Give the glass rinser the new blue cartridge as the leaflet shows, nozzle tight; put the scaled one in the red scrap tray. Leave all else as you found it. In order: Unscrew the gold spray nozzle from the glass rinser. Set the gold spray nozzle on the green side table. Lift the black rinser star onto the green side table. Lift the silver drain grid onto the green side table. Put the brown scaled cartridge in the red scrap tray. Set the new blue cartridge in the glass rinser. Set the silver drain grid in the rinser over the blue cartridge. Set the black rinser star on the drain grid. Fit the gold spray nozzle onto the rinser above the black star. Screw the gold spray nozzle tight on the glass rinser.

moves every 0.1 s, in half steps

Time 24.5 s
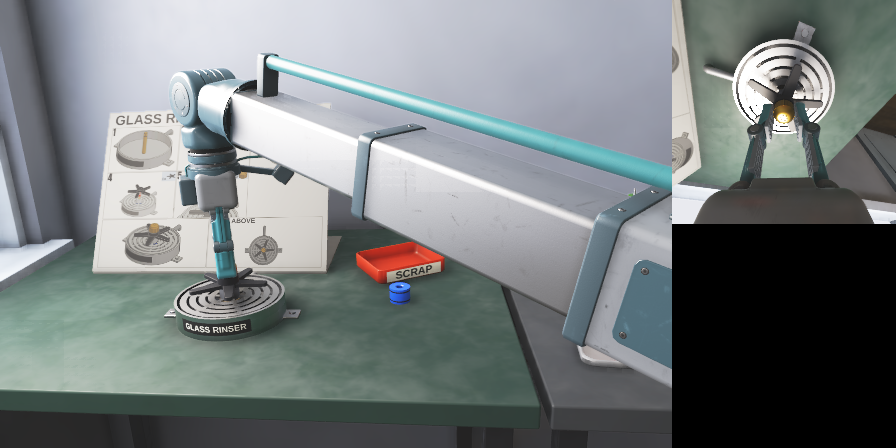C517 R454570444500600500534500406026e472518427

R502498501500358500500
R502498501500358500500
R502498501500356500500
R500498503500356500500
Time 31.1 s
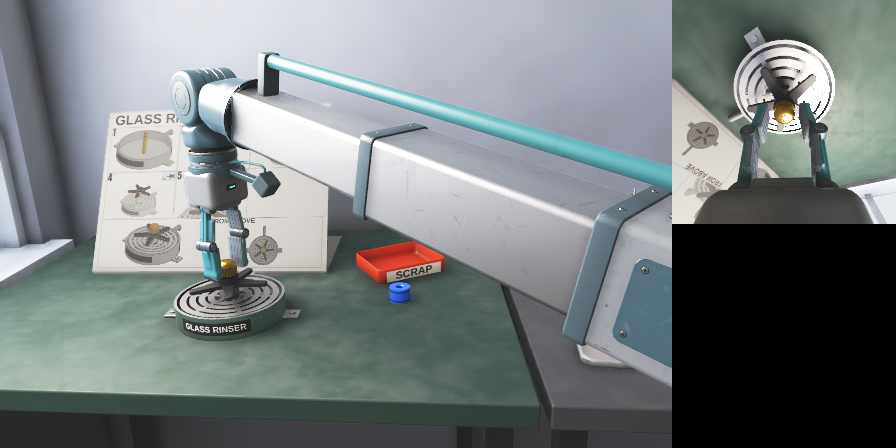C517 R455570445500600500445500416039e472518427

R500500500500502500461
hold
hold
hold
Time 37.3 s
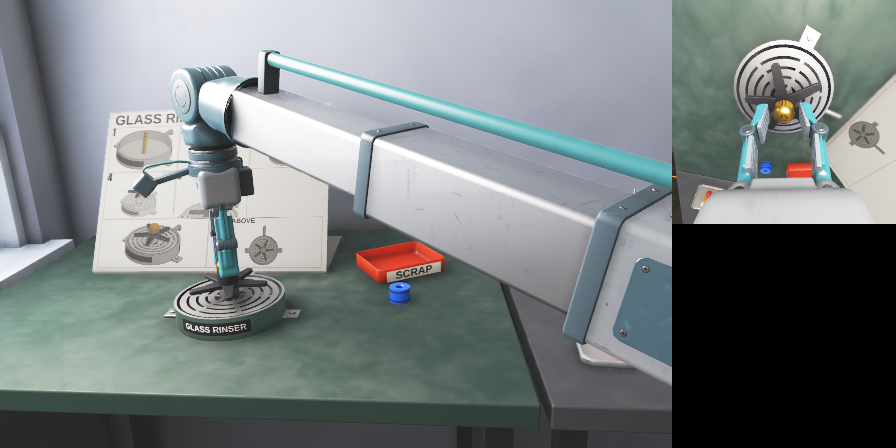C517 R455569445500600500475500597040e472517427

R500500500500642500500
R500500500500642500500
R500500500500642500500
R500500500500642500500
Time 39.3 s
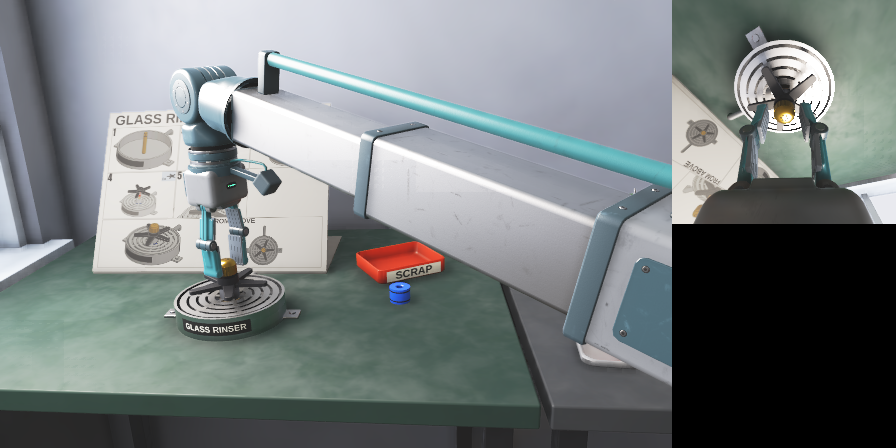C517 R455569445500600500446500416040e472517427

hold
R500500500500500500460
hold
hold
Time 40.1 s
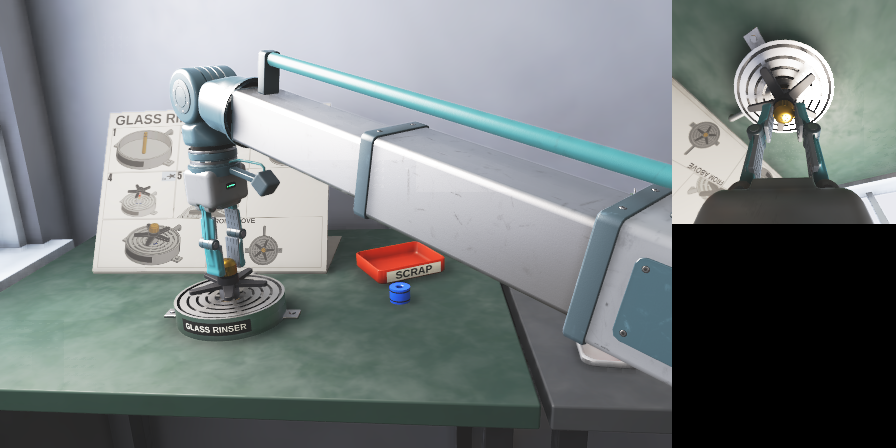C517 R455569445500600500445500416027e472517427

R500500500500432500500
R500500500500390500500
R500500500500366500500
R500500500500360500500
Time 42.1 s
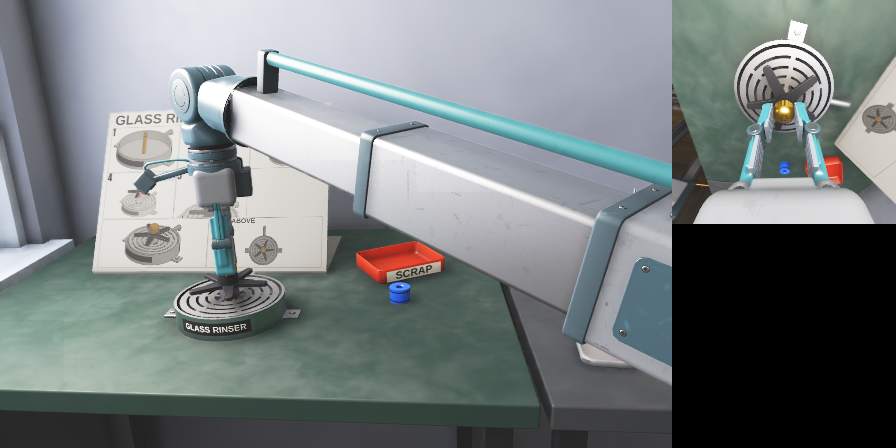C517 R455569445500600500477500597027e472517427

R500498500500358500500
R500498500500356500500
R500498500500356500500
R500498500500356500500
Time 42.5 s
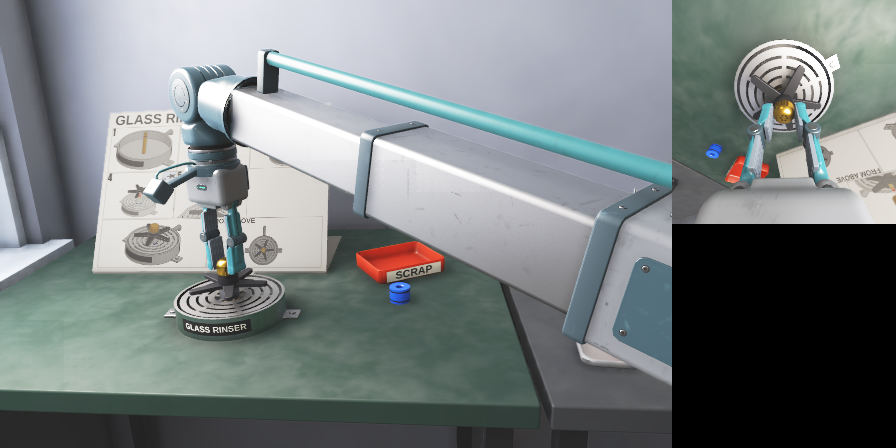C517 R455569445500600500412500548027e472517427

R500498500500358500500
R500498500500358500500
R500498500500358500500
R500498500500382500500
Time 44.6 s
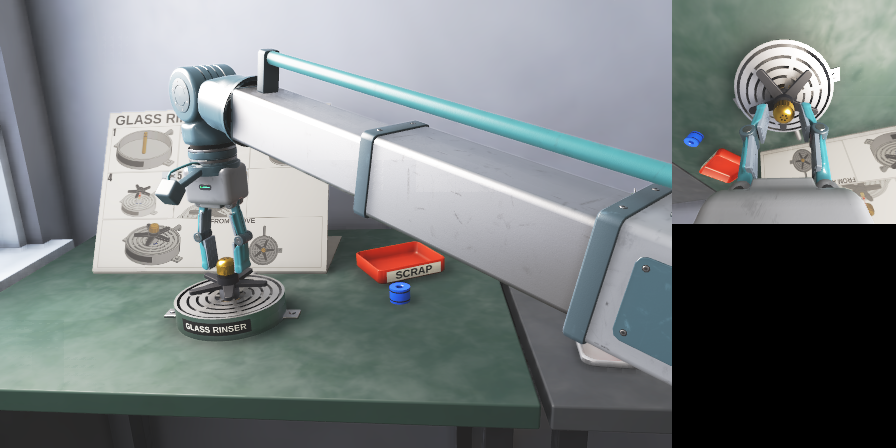C517 R455569445500600500411500546040e472517427

R500500500500642500500
R500500500500644500500
R500500500500644500500
R500500500500642500500
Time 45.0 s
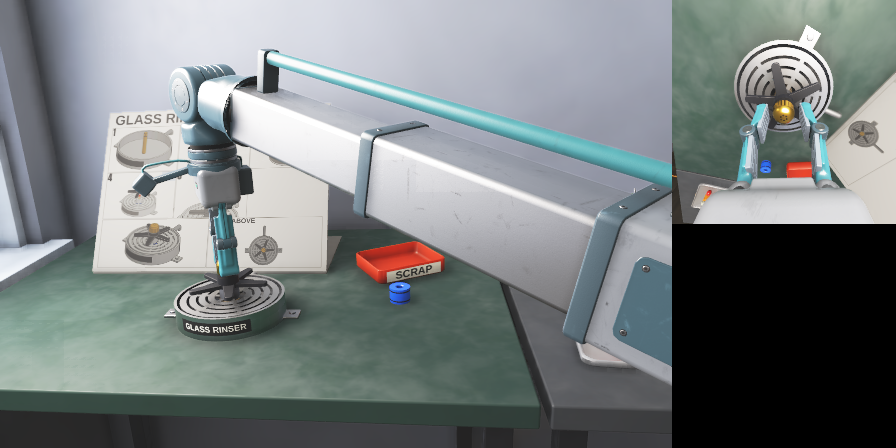C517 R455569445500600500475500597040e472517427

R500500500500642500500
R500500500500642500500
R500500500500642500500
R500500500500642500500
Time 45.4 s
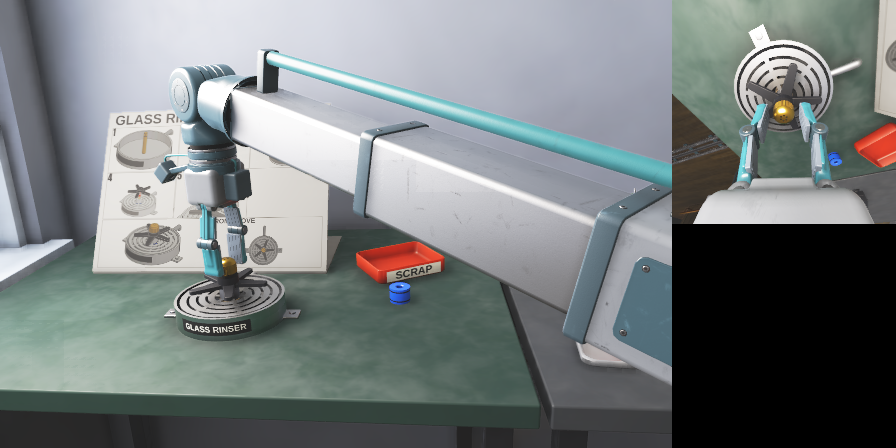C517 R455569445500600500555500584040e472517427

R500500500500642500500
R500500500500644500500
R500500500500644500500
R500500500500642500500
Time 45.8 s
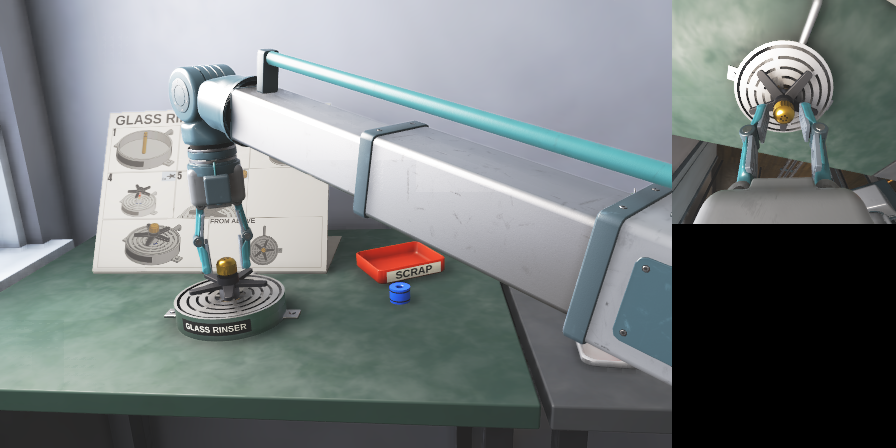C517 R455569445500600500599500515040e472517427

R500500500500642500500
R500500500500642500500
R500500500500642500500
R500500500500642500500
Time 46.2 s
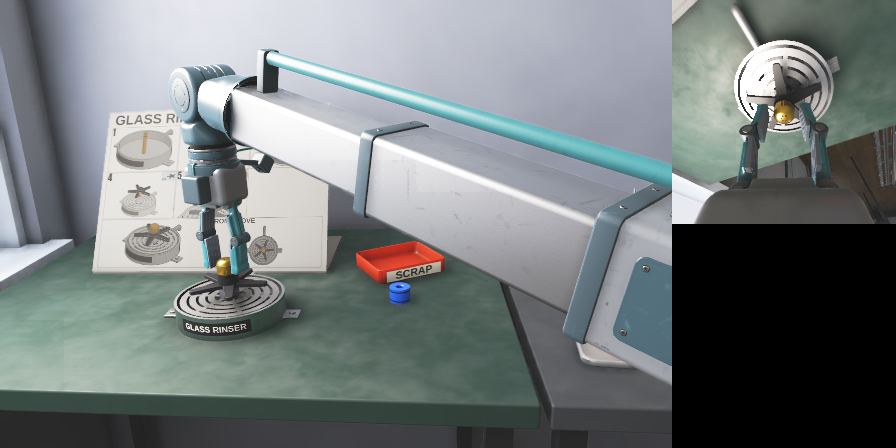C517 R455569445500600500578500437040e472517427

R500500500500642500500
R500500500500644500500
R500500500500644500500
R500500500500642500500
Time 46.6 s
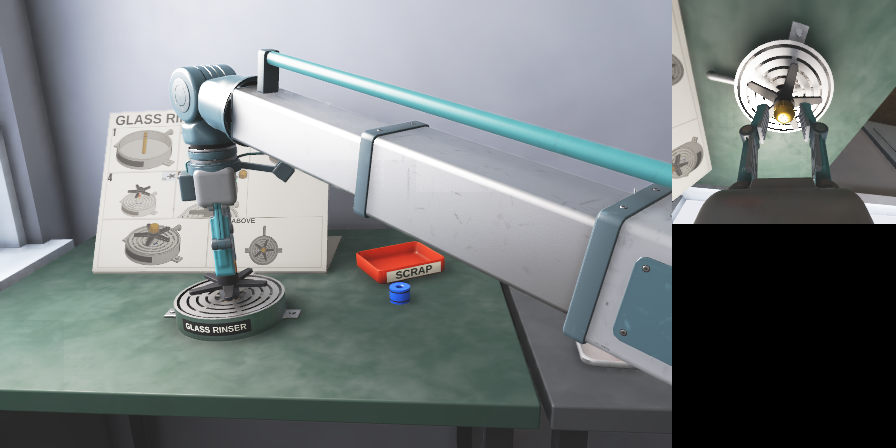C517 R455569445500600500505500400040e472517427

R500500500500634500500
R500500500500596500500
R500500500500552500500
hold
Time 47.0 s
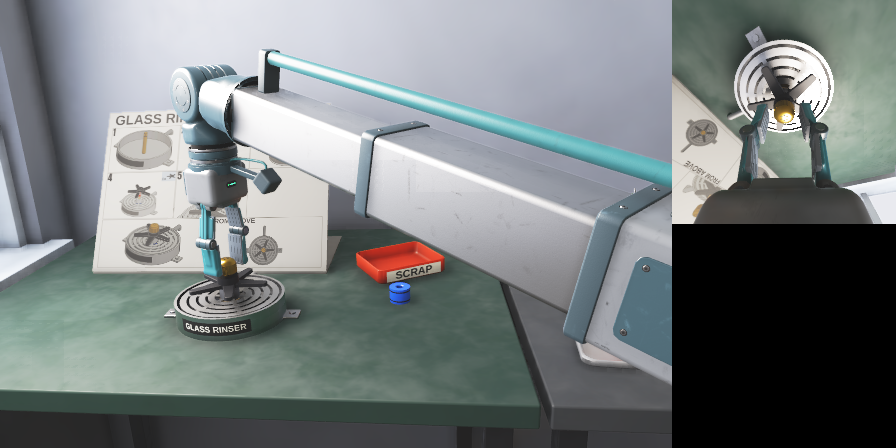C517 R455569445500600500446499416040e472517427

R500500500501504498460
hold
hold
hold
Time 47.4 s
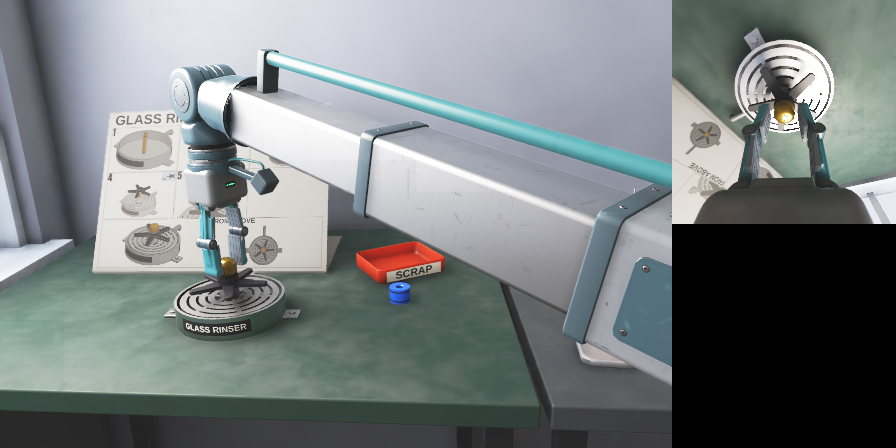C517 R455569445500600500444500417030e472517427

hold
hold
R500500500500492500500
R500500500500456500500
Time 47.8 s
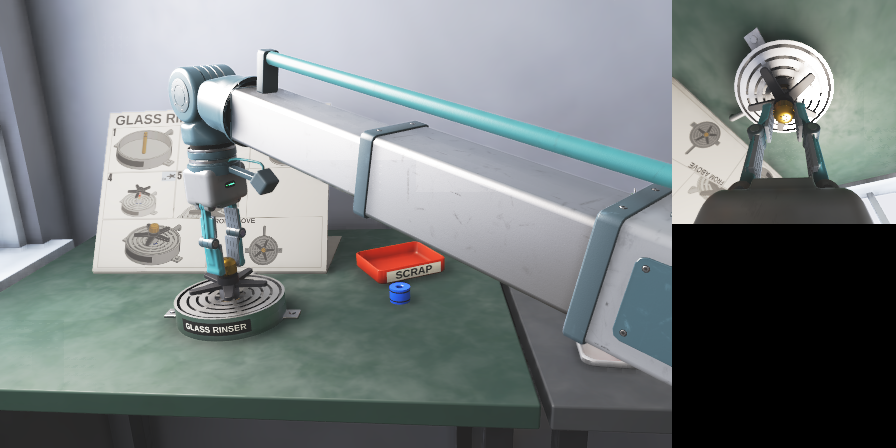C517 R455569445500600500445500417026e472517427

R500498500500416500500
R500498500500384500500
R500496500500372500500
R500496500499368502500
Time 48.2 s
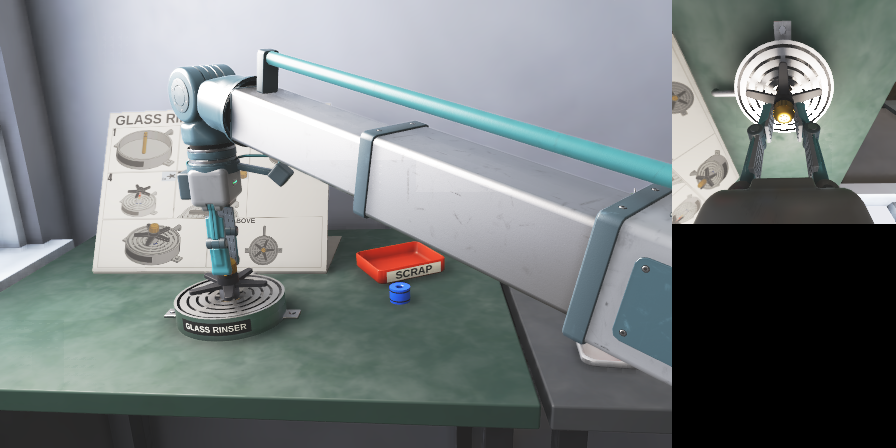C517 R455569445500600500499500400026e472517427

R500494500500368500500
R500494500500368500500
R500494500500368500500
R500494500500368500500
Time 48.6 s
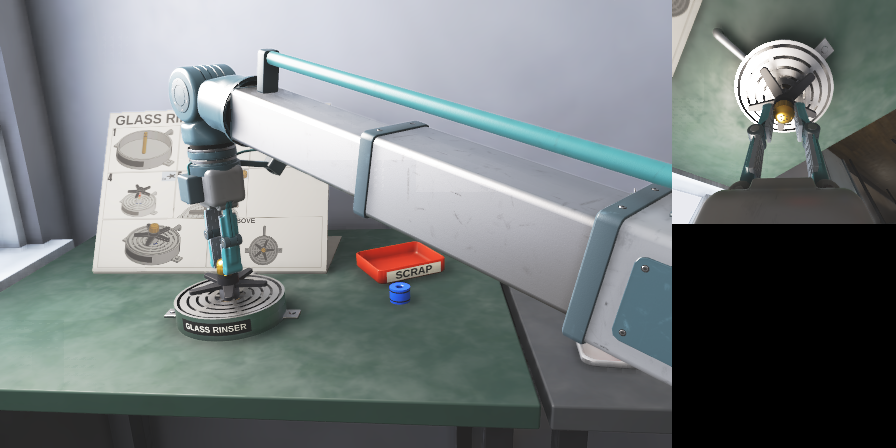C517 R455569444500600500569500428026e472517427

R500494500500366500500
R500494500500366500500
R500494500500366500500
R500494500500368500500
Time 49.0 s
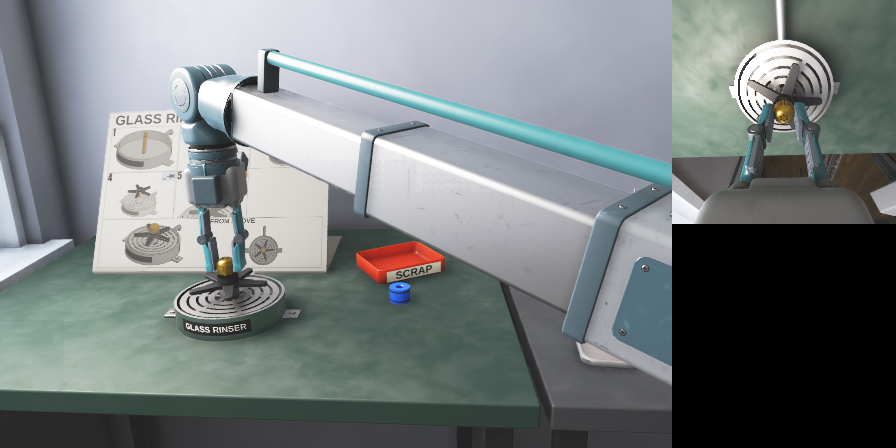C517 R455569444500600500600500498026e472517427

R500494500500368500500
R500494500500368500500
R500494500500368500500
R500494500500368500500
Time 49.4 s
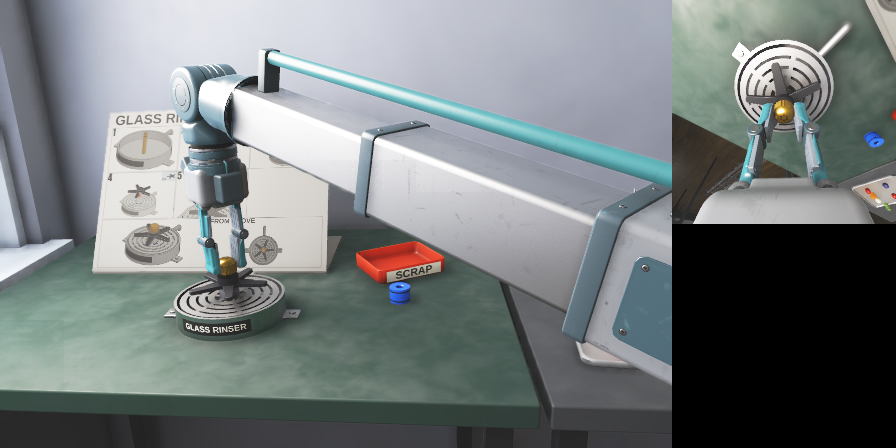C517 R455569444500600500573500568026e472517427

R500494500500366500500
R500494500500366500500
R500494500500366500500
R500494500500368500500
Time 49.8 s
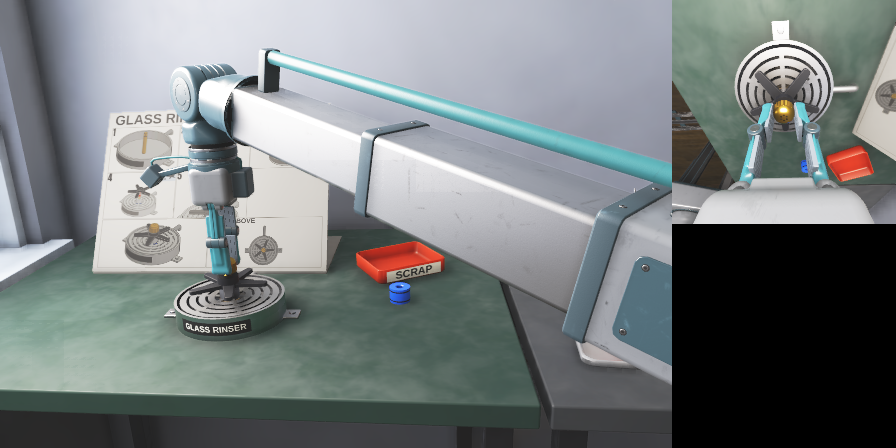C517 R455569445500600500504500600026e472517427

R500496500500376500500
R500502500500412500500
R500502500500452500500
hold
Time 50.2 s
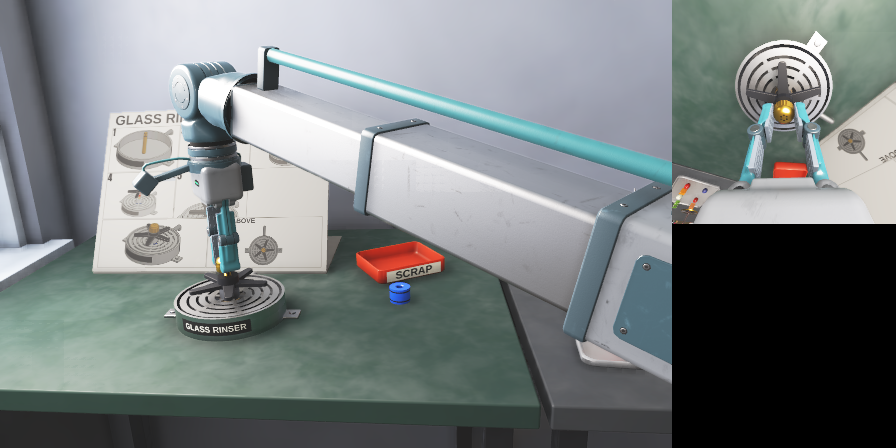C517 R455568445500600500449500586026e472516427

hold
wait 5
R500502500
hold
hold
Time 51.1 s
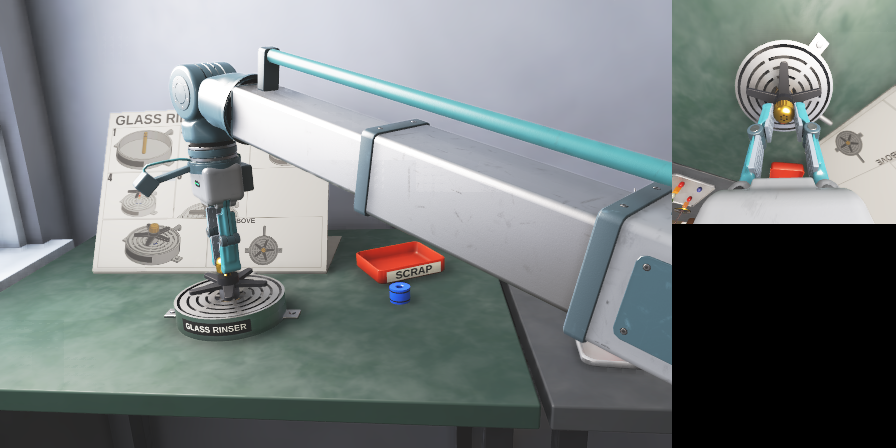C517 R455568445500600500448500585026e472516427

hold
R500490500
R503478500
R521466509
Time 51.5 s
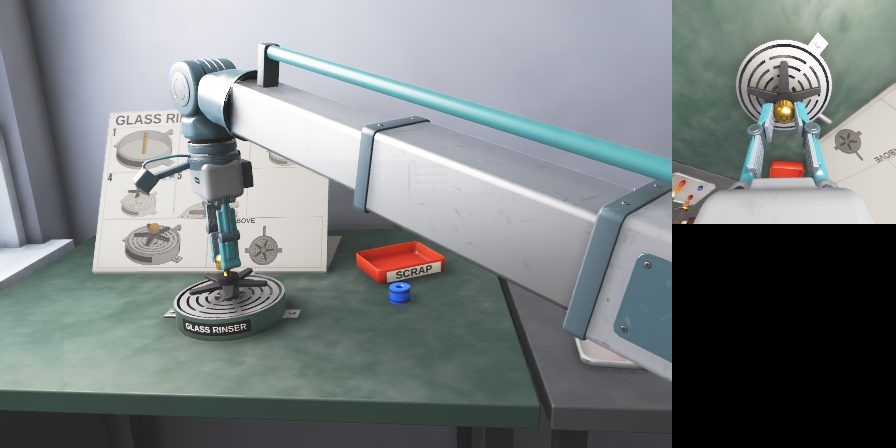C517 R455566445500600500448500585026e472515427

R545462518
R576472533
R601486543
R613512548
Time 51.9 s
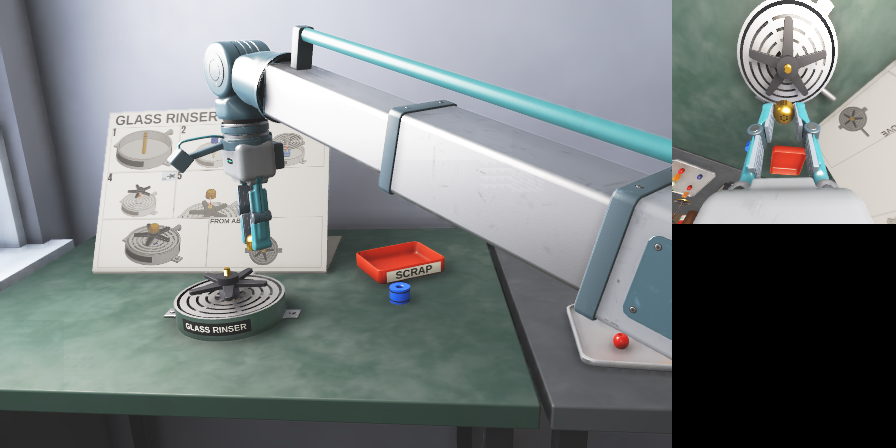C517 R468562450500600500448500585026e481511431

R612536546
R591570537
R567594528
R539600516
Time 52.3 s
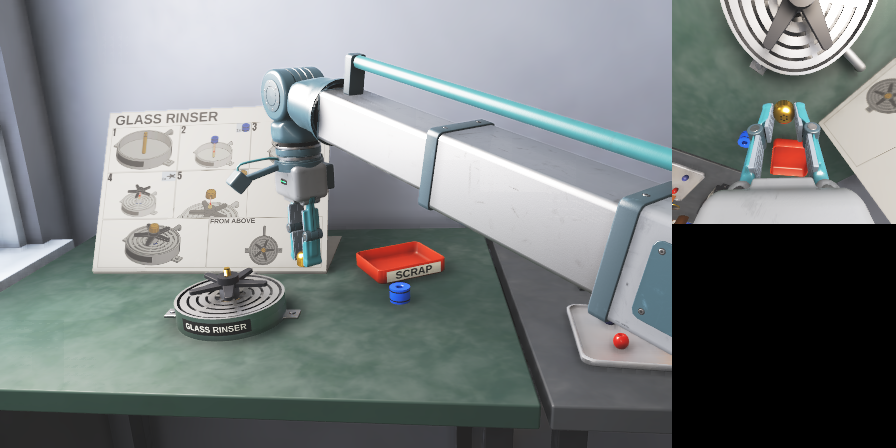C517 R483574456500600499448500585026e497520436

R521590509
R507568503
R502548501501500498520
R500526500
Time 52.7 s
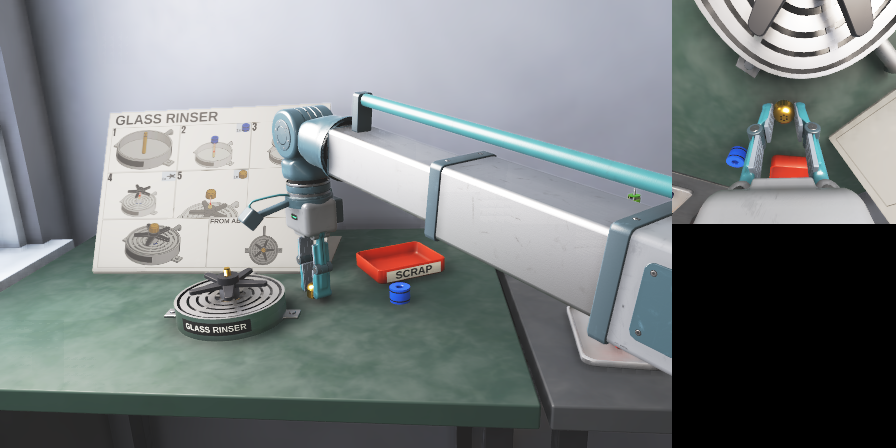C517 R484585457500600500448500585029e499531437

R498512499
hold
hold
R500500500
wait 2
R500476500
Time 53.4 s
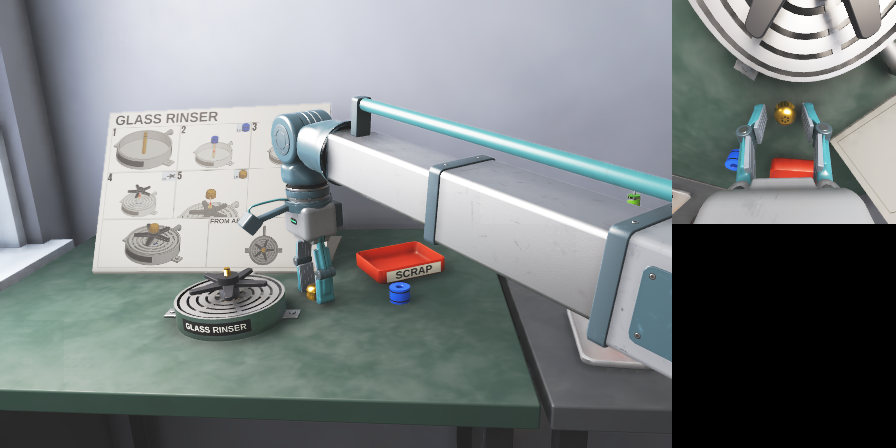C517 R484586457501600500448500585046e499533437

R500450500
R497426500
R491416495
R473410489
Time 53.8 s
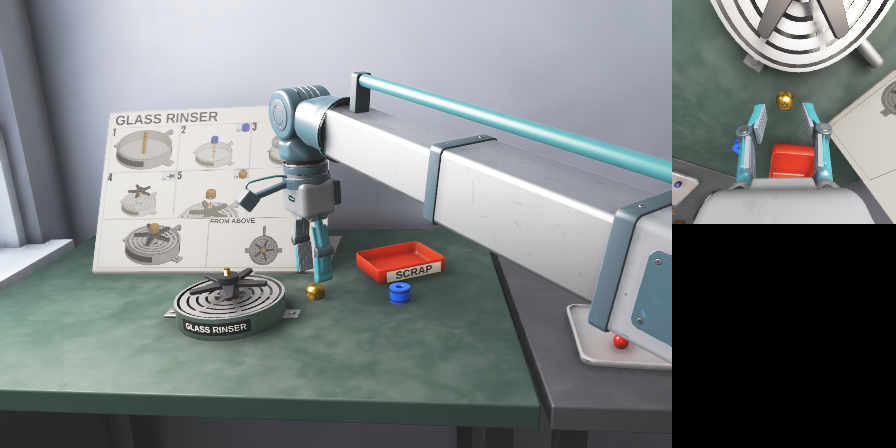C517 R484578457500600500448500585046e498524437

R452408480
R427428469
R406454460
R393482455
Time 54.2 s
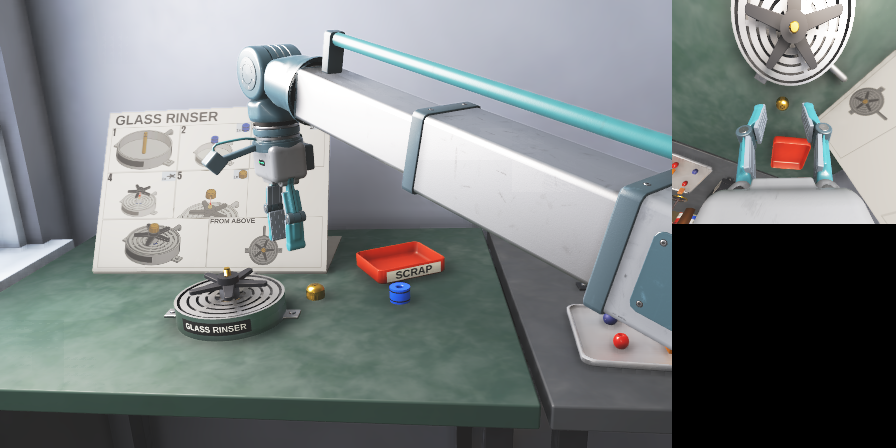C517 R475564453500600500448500585046e488512433

R393498455
R409516460
R431532470
R458542482
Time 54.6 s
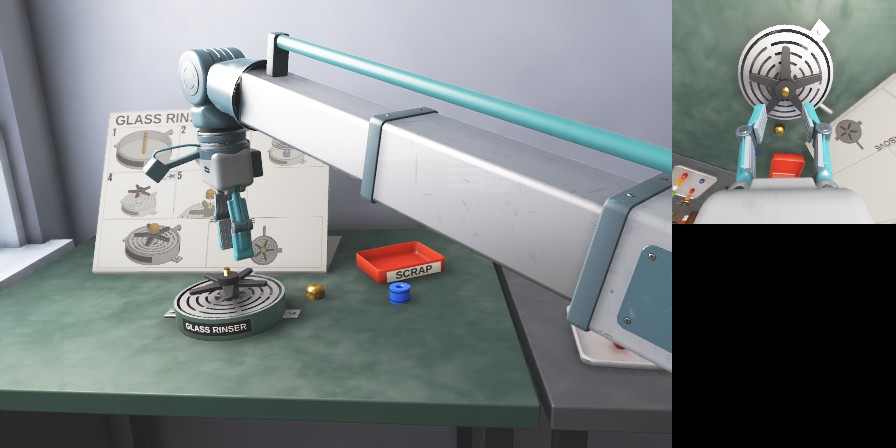C517 R457565445501600500448500585046e473513428

R481546492
R494542498
R500534500
R500522500
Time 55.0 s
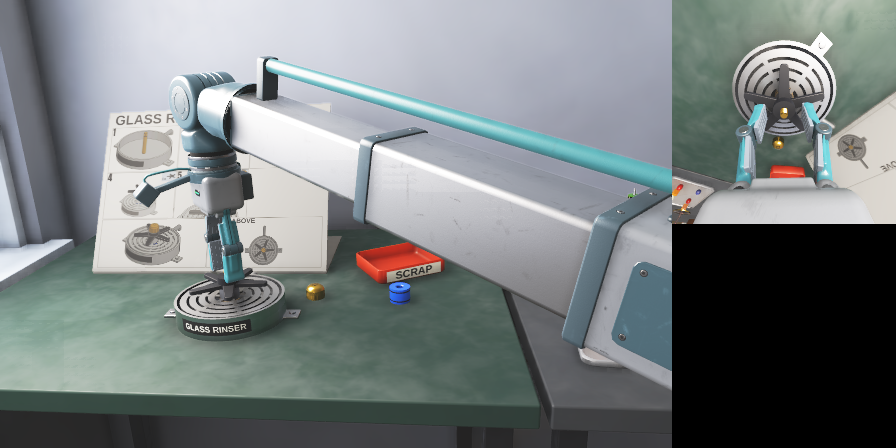C517 R455572444501600500448500585046e471520427

hold
hold
R500500500500500500460
R500500500500500500460
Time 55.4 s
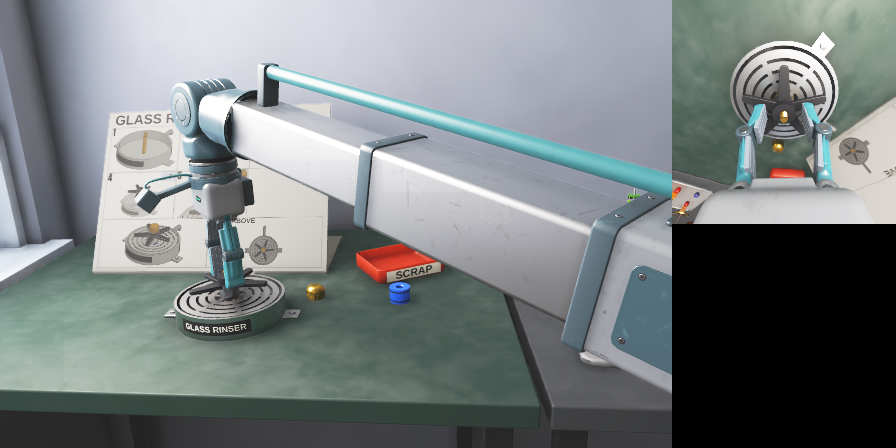C517 R454573444501600500448500585045e471521427

R500500500500500500460
R500500500500500500462
hold
hold
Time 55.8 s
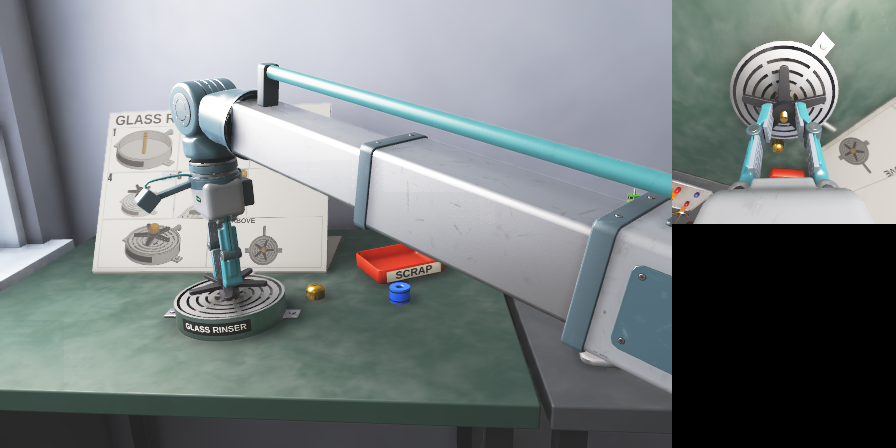C517 R454573444501600500448500585028e471521427

hold
hold
R500488500
R500474500
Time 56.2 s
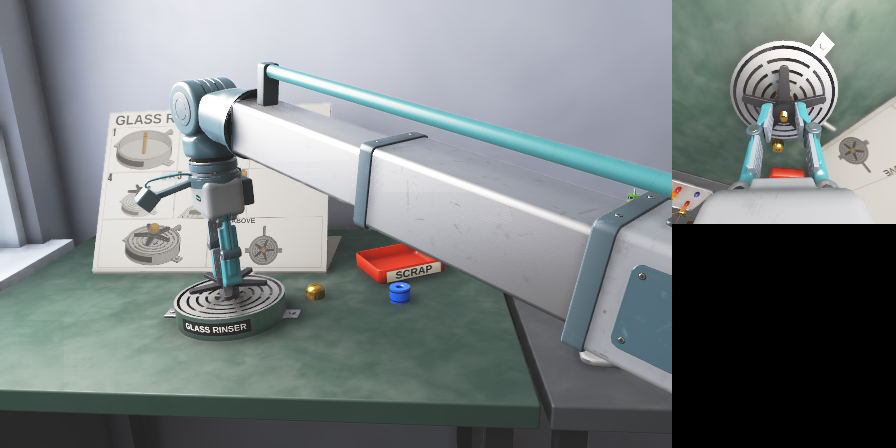C517 R454572444501600500448500585028e471521427

R500456500
R497446497
R476448488
R449456477
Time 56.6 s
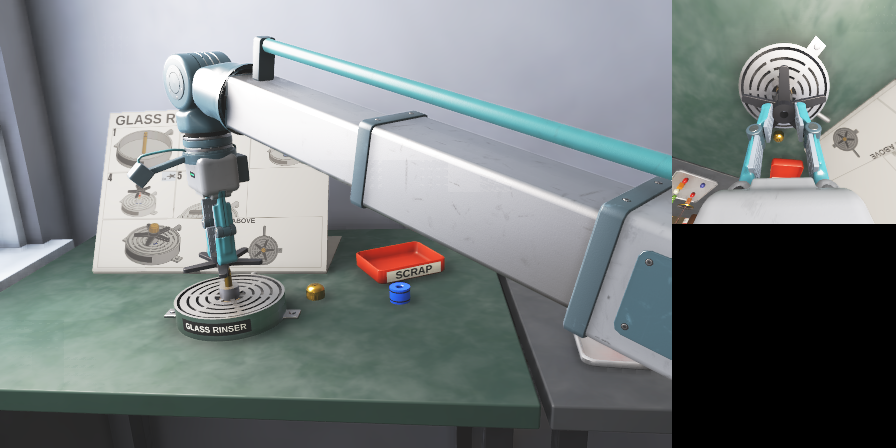C517 R453564443500600500448500585028e471513427

R416474464
R394490453
R380510445
R380530445
